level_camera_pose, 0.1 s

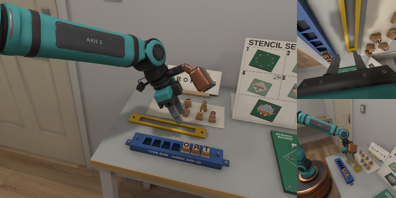R 109 461 616, 48 87 -12, 23 0 97, 41. Camera 542, 1 54 84, 100 -2 0
R527615404548587488523500597041

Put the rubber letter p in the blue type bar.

R525616423548587490520500598041
